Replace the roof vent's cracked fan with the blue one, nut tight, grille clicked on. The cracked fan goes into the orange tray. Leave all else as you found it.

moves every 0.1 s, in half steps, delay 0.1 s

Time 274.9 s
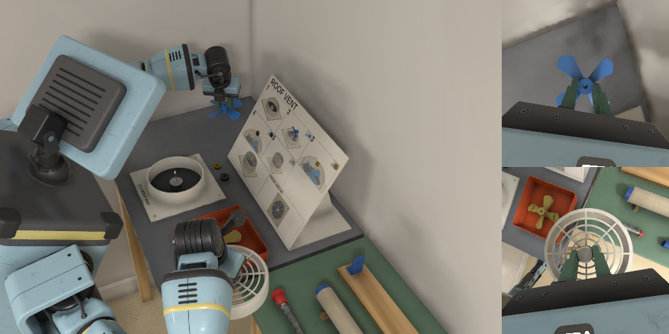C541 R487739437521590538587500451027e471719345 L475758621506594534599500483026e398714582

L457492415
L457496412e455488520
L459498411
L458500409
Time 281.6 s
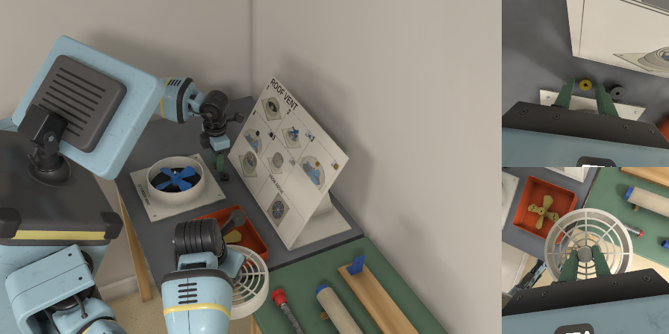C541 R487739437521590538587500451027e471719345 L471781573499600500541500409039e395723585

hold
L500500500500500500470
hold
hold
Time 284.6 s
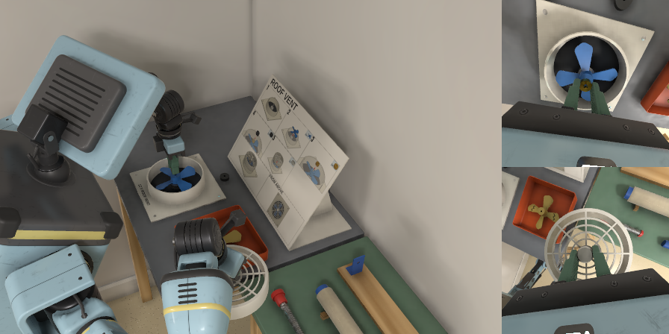C541 R487739437521590538587500451027e471719345 L442766552500600500541500409020e377715593

L500510500
L498512501
L498510501
L498510501
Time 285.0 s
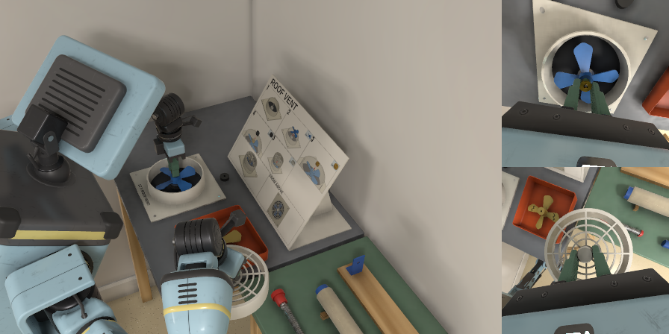C541 R487739437521590538587500451027e471719345 L442769552500600500540500409020e377716593

L498510501
L498510501
hold
hold
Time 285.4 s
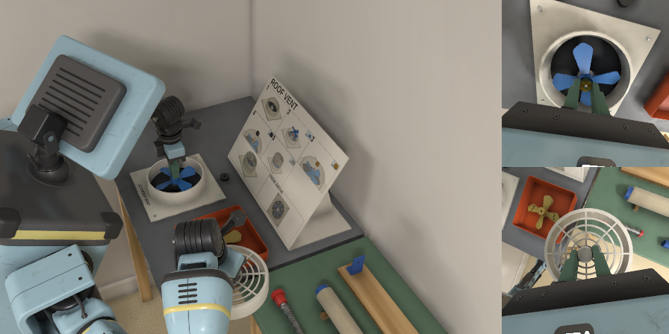C541 R487739437521590538587500451027e471719345 L442771552500600500540500409020e377717593

L498502501
hold
L498502501500500500513
hold
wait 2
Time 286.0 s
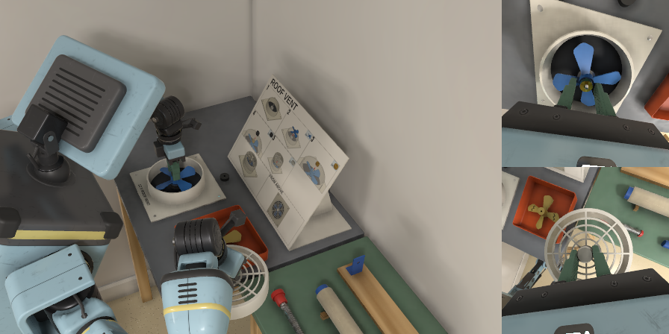C541 R487739437521590538587500451027e471719345 L442771552500600500540500409033e377717593

L500496500
L500480500
L506462501500500500503
L525450506
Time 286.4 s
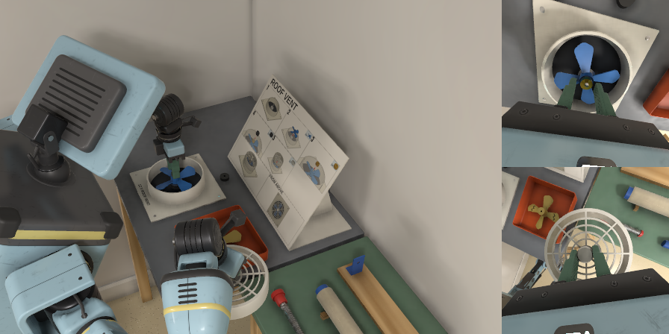C541 R487739437521590538587500451027e471719345 L442768552500600500541500409035e377717593

Re500502500 L549448511500500500503e533470484
L572470515
L590496519500500500503
L597508521
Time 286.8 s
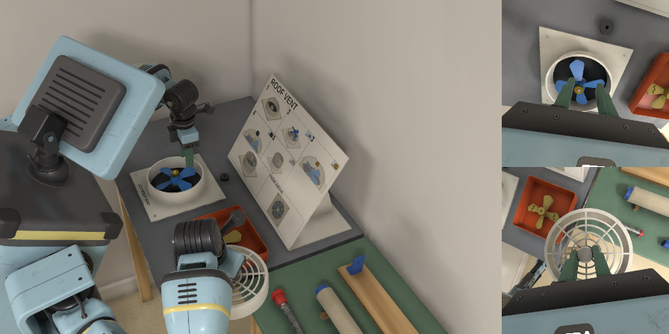C541 R486739437521590538587500451027e471719345 L454760555500600500541500409042e384712590

L596516519
L583536516
L567554514
L539558511
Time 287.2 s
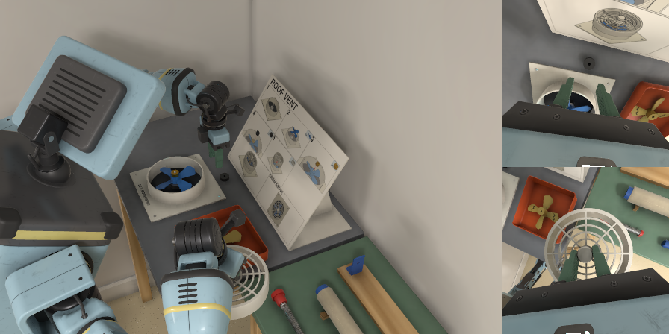C541 R487739437521590538587500451027e471719345 L474765558499600499541500409042e399715582

L514550505
L503530500
hold
hold
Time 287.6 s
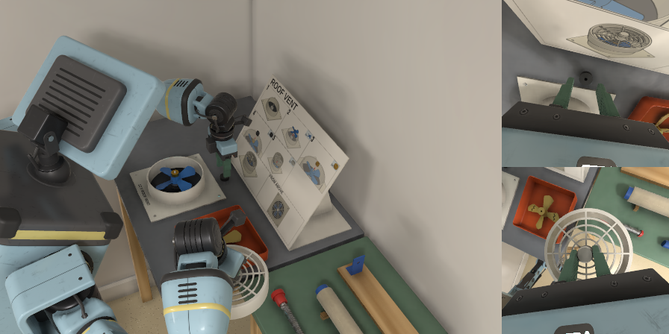C541 R487739437521590538587500451027e471719345 L477774559500600500541500409042e403720579

hold
hold
L500518500
L500534500e500506500
L500540500e500510500
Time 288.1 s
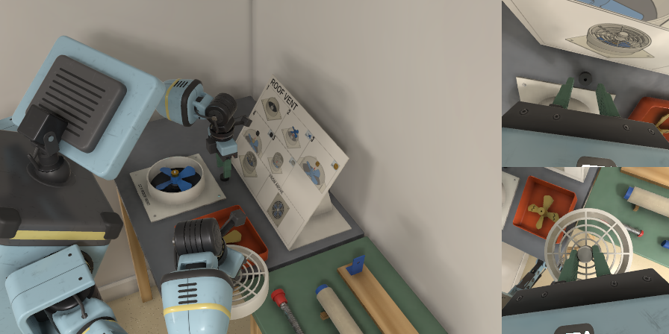C541 R487739437521590538587500451027e471719345 L477775559500600500541500409042e403720579

L500532500
L500520500
hold
hold
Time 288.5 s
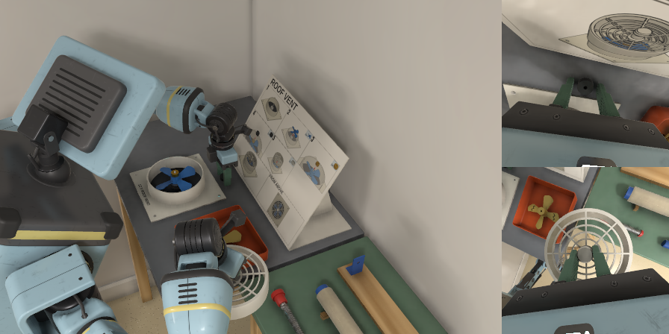C541 R487739437521590538587500451027e471719345 L477782559500600500541500409042e403723579

L500500500500500500473
hold
hold
hold
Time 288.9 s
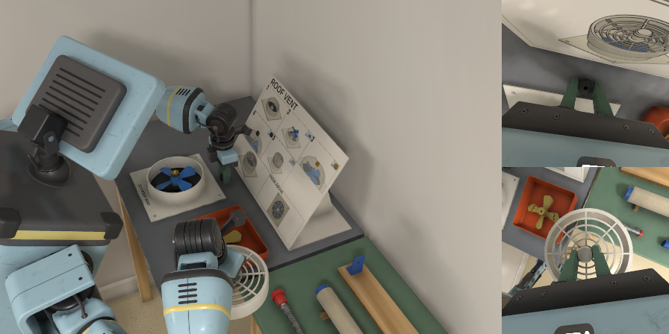C541 R487739437521590538587500451027e471719345 L477782559500600500541500409027e403723579

hold
hold
L500486500
L500470500500496500500
L500456500500476500500
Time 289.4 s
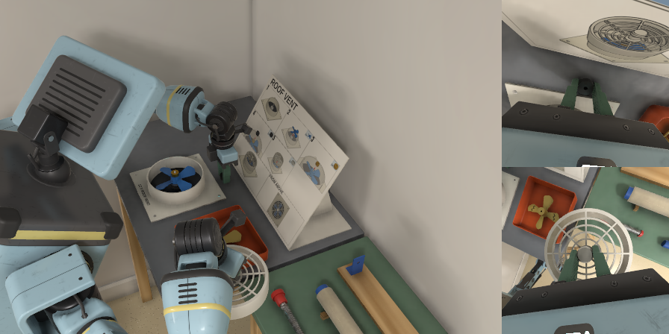C541 R487739437521590538587500451027e471719345 L477780559500600500541500409027e403722579

L500450500500454500500
L494448499501442502500
L489450499501438502500
L485456497500436500500
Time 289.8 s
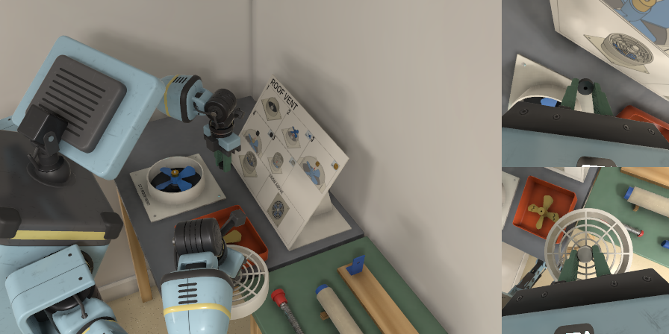C541 R487739437521590538587500451027e471719345 L477769559500600500570500429027e403717579

L479462496500434500500
L471468495500436500500
L463474491500436500500
L455482491501436502500e468480517
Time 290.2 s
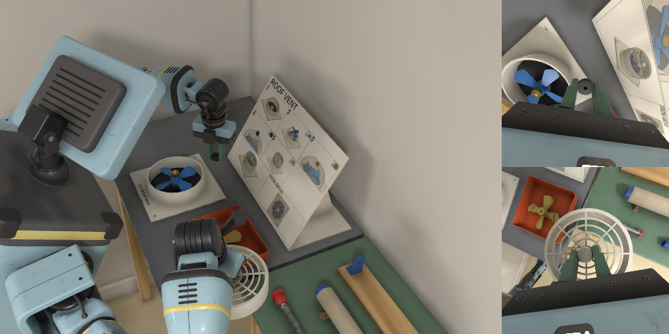C541 R487739437521590538587500451027e471719345 L471761558500600500596500471027e399713582

L450486491501436502500
L446490489498436501500
L443494488498436501500
L440496488500434500500
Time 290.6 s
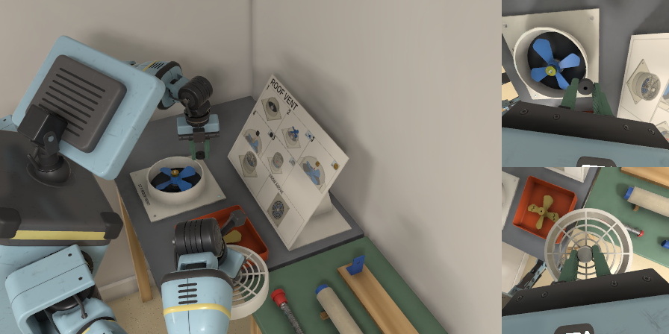C541 R487739437521590538587500451027e471719345 L460758556500600500598500520027e391709586

L442498487501434502500
L445502487501436502500e461490515
L451508489498436501500e463494514
L462518494498436501500e469498512
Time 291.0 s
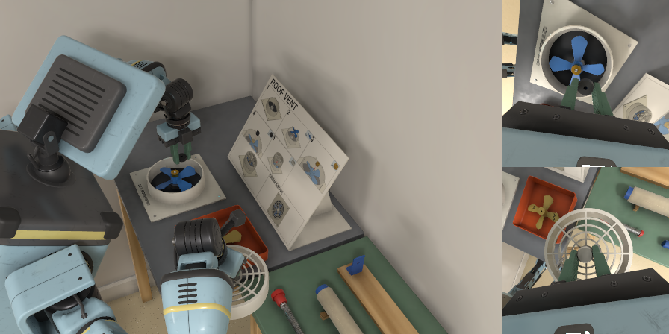C541 R487739437521590538587500451027e471719345 L447758553500600501577500564027e381708590

L474528495501440502500e479504509
L486530495500452500500
L494526499500466500500
L498514501500482500500
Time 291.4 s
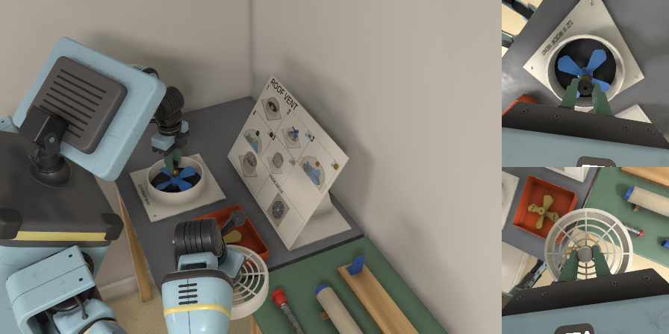C541 R487739437521590538587500451027e471720345 L442764552500600500545500589027e377709592

hold
hold
hold
L500504497
L502510496
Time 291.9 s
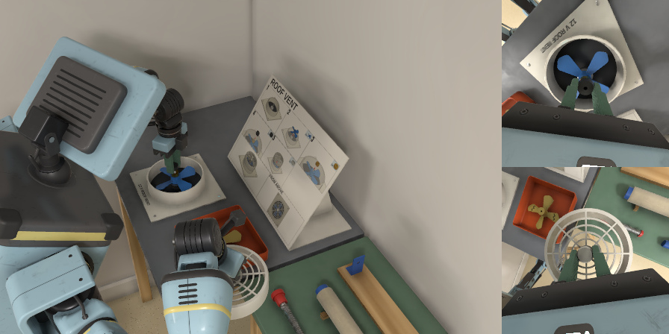C541 R487739437521590538587500451027e471720345 L442765552500600500540500592027e376710592

L502512499
L500510500
L500508500
hold
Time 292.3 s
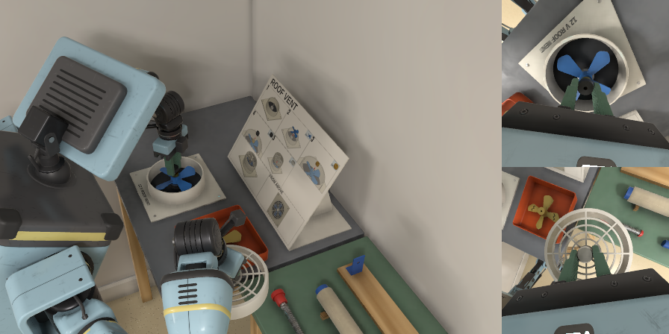C541 R486739437521590538587500451027e471720345 L442767552500600500540500591027e377710592

hold
L500508500500542500500
L500508500500586500500
L499504498500602500500e503508500
L499504498498604501500
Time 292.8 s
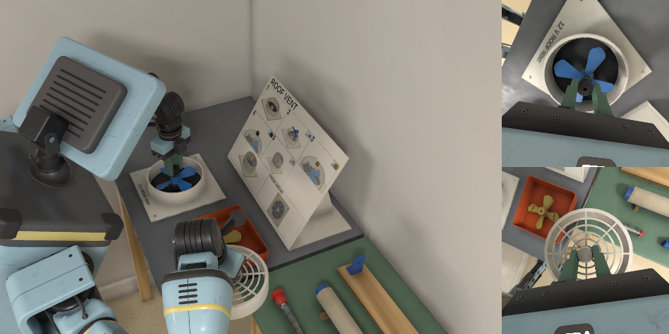C541 R487739437521590538587500451027e471720345 L443767552500600500559500581026e377712593

L499504498498604501500e498502501
L499504498498604501500
L499504498498602501500
L498504497498602501500
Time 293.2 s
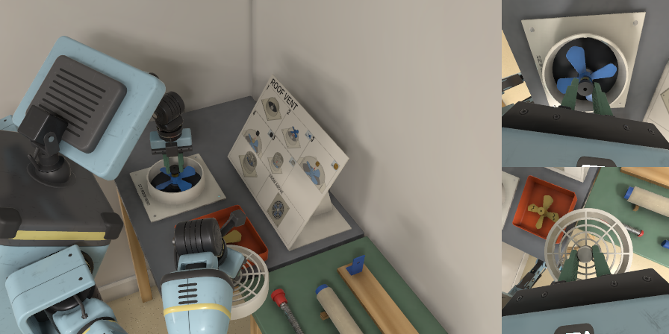C541 R487740437521590538587500451027e471720345 L443767552500600500600500505026e377712593

L498504497498604501500e501504502
L496504498498604501500
L496504498498604501500
L496504498498604501500
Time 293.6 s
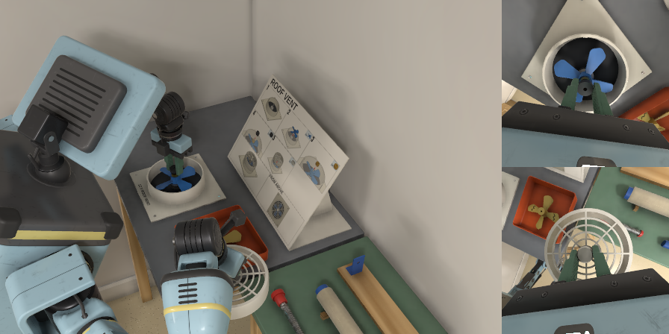C541 R487739437521590538587500451027e471719345 L443767552500600501575500434026e377714593

L496504498498604501500e497504502
L496504498498604501500
L496504498498604501500
L494502499497596502500
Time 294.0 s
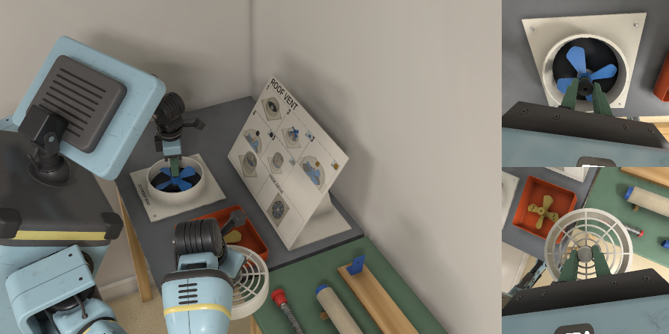C541 R487740437521590538587500451027e471719345 L443768552501600501506501400026e378715593

L494502499497560502500
L496502501498522501500
hold
hold
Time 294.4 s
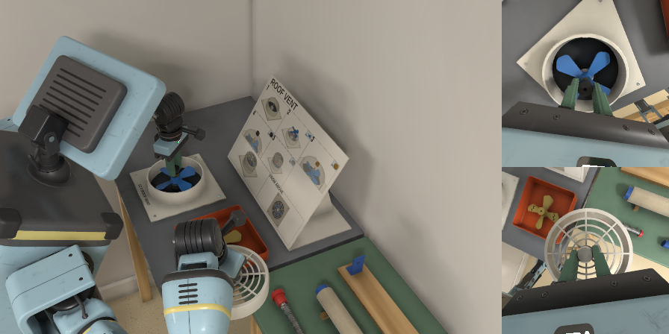C541 R487739437521590538587500451027e471719345 L443768552501600501461501408026e378717593

L500500500500500500500
hold
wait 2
L498500501500500500510
hold
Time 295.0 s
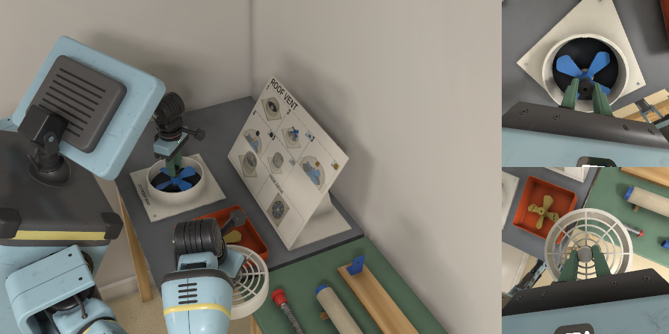C541 R487739437521590538587500451027e471719345 L443768552501600501461501408027e378717593

hold
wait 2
L499502498
L497506500498496501500
L496506501498462501500
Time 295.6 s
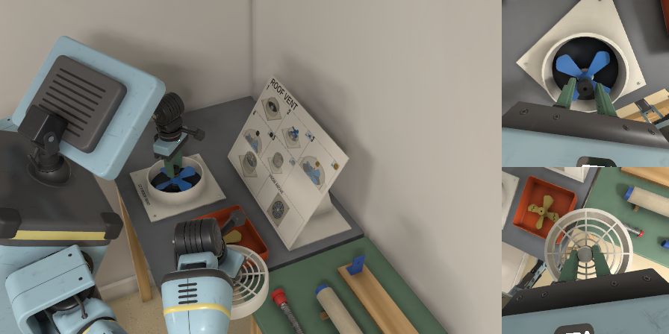C541 R487739437521590538587500451027e471719345 L443768552501600500461501408036e378717593

L498504501501420502500
L500500500501398502500e500494500
L500500500500392500500
L500500500500390500500
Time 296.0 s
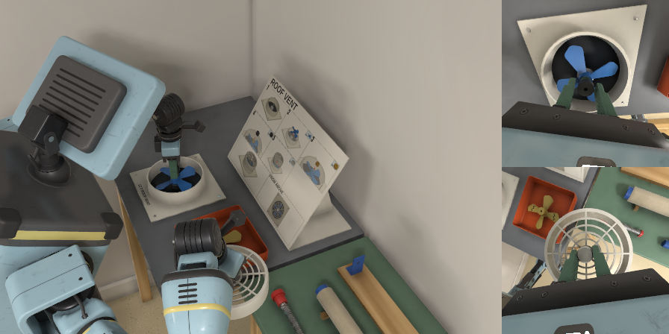C541 R487740437521590538587500451027e471720345 L442769552500600500521500402036e378717593

L500500500500392500500e502494499
L500500500501392502500
L500498500501392502500
L500498500502390499500e499490498
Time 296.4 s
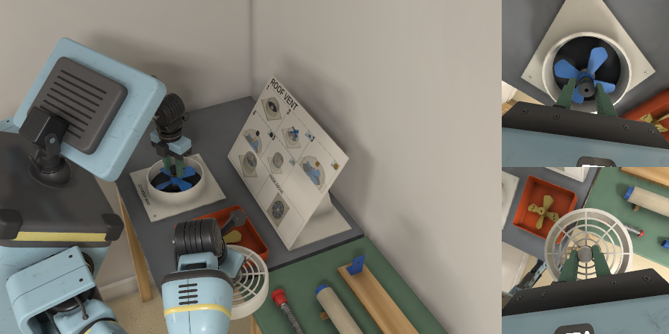C541 R487739437521590538587500451027e472720345 L442769552499600500587501450036e377716593

L500500500502392499500
L500500500500392500500
L500502500501392502500e501494502
L500500500501392502500
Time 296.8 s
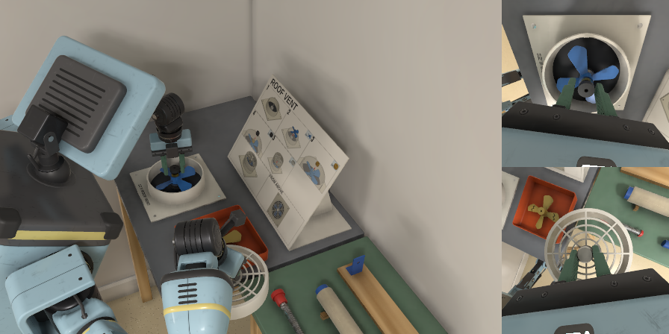C541 R487740437521590538587500451027e471719345 L442769552500600500595500530036e377715593

L499500498500392500500e500492497
L500500500500390500500
L500500500502390499500
L500500500503392500500e497488500
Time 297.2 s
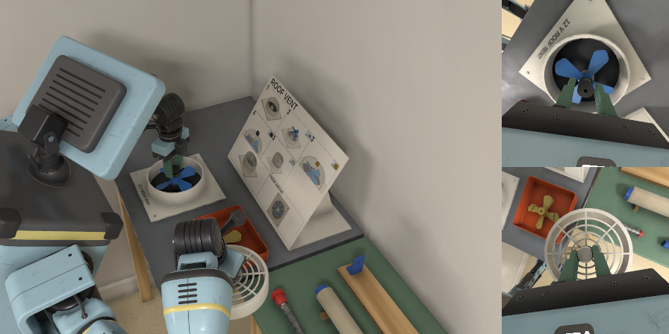C541 R487739437521590538587500451027e471719345 L442768552500600500541500591036e377713593

L500500500501394502500
L500500500500392500500
L500500500500392500500
L500500500501390502500e499486498
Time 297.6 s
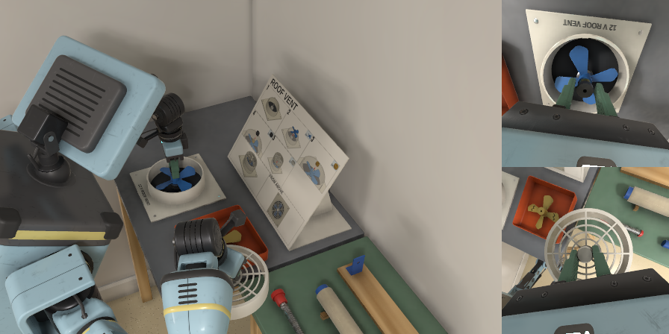C541 R487739437521590538587500451027e471719345 L442769552500600500461500592036e377712593

L500500500501390502500
L500498500503392500500
L500500500503392500500
L500500500500392500500e499490498
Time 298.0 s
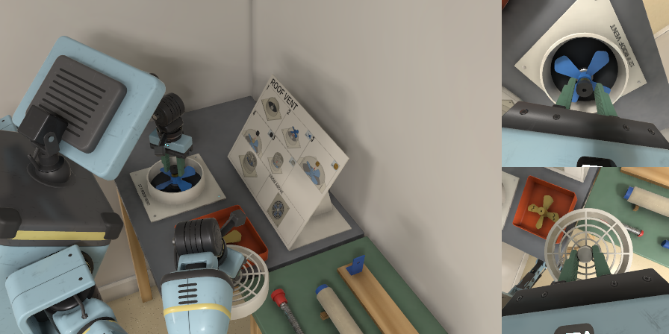C541 R487739437521590538587500451027e471719345 L442768552500600500410500543036e377710592

L500500500500392500500
L500500500500392500500
L500500500501394502500
L498500501501428502500e500490497
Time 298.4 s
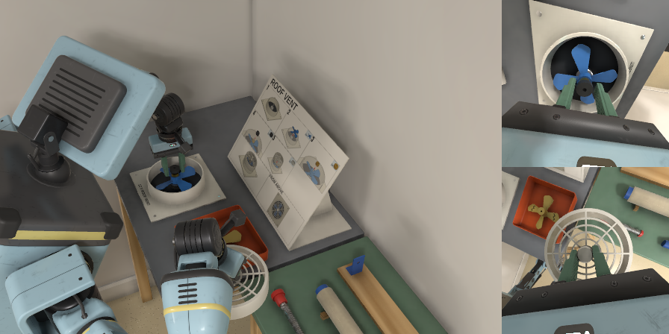C541 R487739437521590538587500451027e471719345 L442769552500600500412500453036e377708592

L500500500500472500500
hold
L500500500500500500479
hold
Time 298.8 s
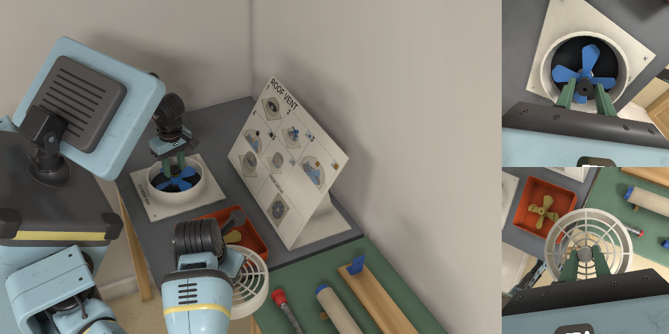C541 R487739437521590538587500451027e471720345 L442768552500600500425500434035e377707592

hold
hold
L499500498500504500500
L499500498500538500500
L499500498500582500500
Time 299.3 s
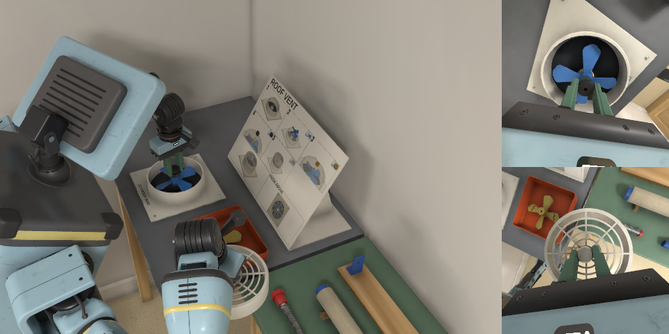C541 R487739437521590538587500451027e471720345 L442768552500600500424500435026e377707592

L499500498498606501500
L498500497497610500500e498504501
L498500497497610500500
L496500498498612501500
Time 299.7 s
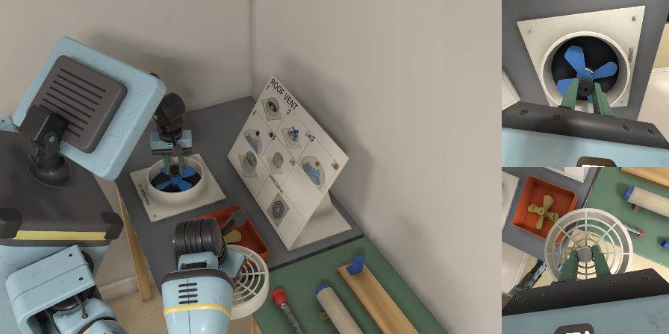C541 R487739437521590538587500451027e471720345 L443769552500600500400500500026e377709592

L496500498498612501500
L496500498498612501500e497504502
L496500498497610500500
L496500498498610501500
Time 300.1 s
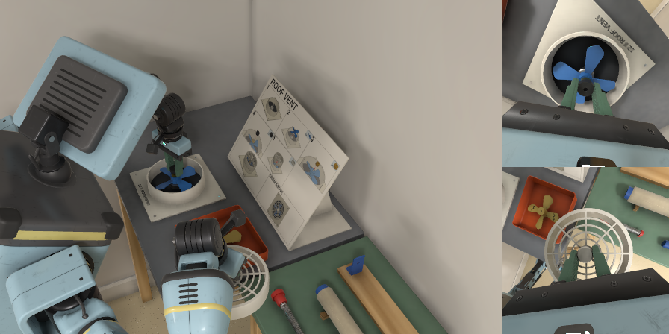C541 R487740437521590538587500451027e471720345 L443769552500600500433500575026e377710592

L494500499498610501500
L494500499498612501500e498504501
L494500499498610501500
L494500499498612501500
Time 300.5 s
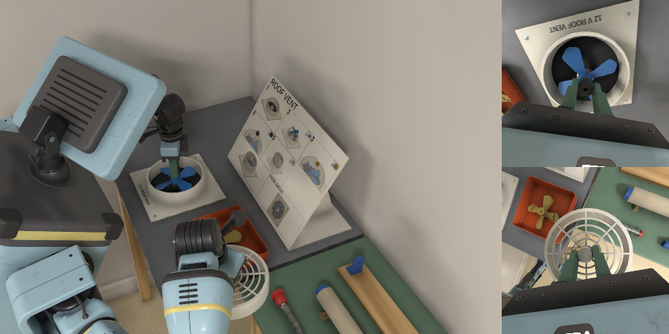C541 R487739437521590538587500451027e471720345 L443769552500600501510499599026e377712593

L496500501498612501500
L494500502498610501500e497504502
L494500502498610501500
L496500501498610501500
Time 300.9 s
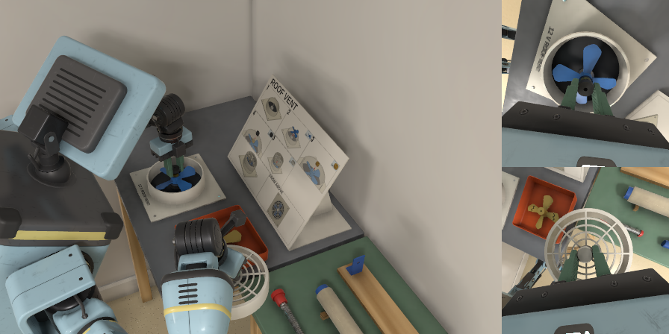C541 R487740437521590538587500451027e471719345 L443769552501600501574499567026e377714593

L496500501498610501500e497504502
L497498502498612501500
L497498502498610501500
L497498502498610501500
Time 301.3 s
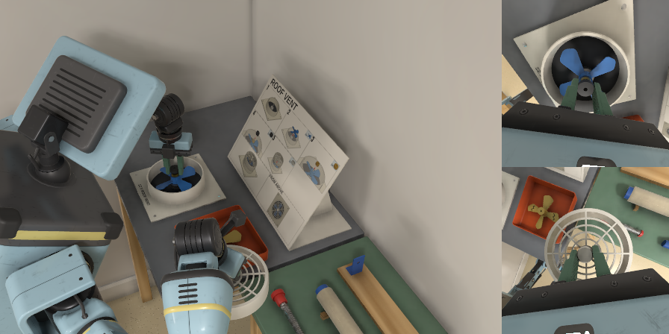C541 R487740437521590538587500451027e471720345 L443769552501600500600499490026e377715593

L497498502498610501500e500500500
L497498502500610500500
L498498501500612500500
L498498501500612500500
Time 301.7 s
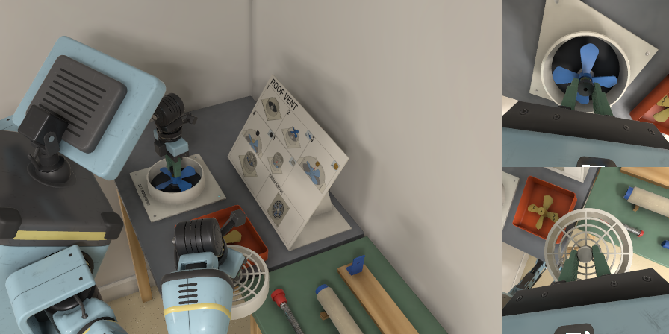C541 R487739437521590538587500451027e471719345 L442769552500600500560500420026e377716593

L498498501500610500500e498502501
L498498501500606500500
L500498500500572500500
hold
